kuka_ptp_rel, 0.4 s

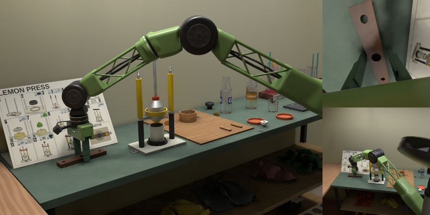R joints -14 56 64 0 60 -42, 1047 253 3, 0 0 -100, 83 -56 0, 51. Torso joints 560. Base. Camera 395 1438 536, 27 -93 -25, -96 -27 -3

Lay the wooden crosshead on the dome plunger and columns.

PTP_REL {A1 0.00, A2 0.00, A3 0.04, A4 -0.05, A5 -0.08, A6 0.01}
GRIP(40.4)
